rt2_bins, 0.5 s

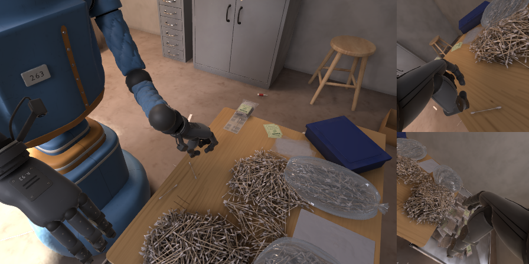R 550 -261 261, 0 0 -100, 100 0 0, 96, tips 17 -13 122, 29 106 123, 6 107 125, -18 107 121. L 563 139 44, 5 2 -100, -43 -90 -4, 4, tips 17 -32 108, 25 -61 109, 6 -44 74, -13 -40 66. Camera 821 -329 656, -36 62 -70, 87 50 0

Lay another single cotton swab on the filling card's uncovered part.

0 128 128 128 128 128 128 0 128 128 128 128 128 128 128 128 128 128 128 128 123 91 120 126 136 163 243 128 128 128 128 128 128 128 128 128 128 128 128
